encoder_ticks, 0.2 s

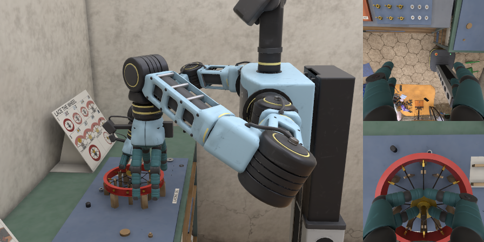R joints 87 47 -105 105 -111 67 -25, 507 -180 103, 26 0 -97, -1 -100 0, 0, tips 19 -6 108, 19 8 108, -19 16 108, -19 -15 108. L joints 98 88 -71 127 -72 111 -47, 330 341 334, 0 0 -100, 0 -100 0, 112, tips 19 66 131, 19 -66 131, -19 -66 131, -19 66 131. Torso joints 754. Base. Camera 202 1058 683, 8 -95 -30, -100 -8 -2
3036,2580,853,3242,788,2807,1758,0,19,-6,108,19,8,108,-19,16,108,-19,-15,108,3166,3050,1240,3495,1223,3314,1508,112,19,66,131,19,-66,131,-19,-66,131,-19,66,131,754,0,0,2048

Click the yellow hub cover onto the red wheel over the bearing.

3023,2575,846,3233,775,2794,1762,0,19,-5,108,19,6,107,-19,12,107,-19,-12,107,3166,3045,1240,3492,1223,3316,1509,112,19,66,131,19,-66,131,-19,-66,131,-19,66,131,754,0,0,2048
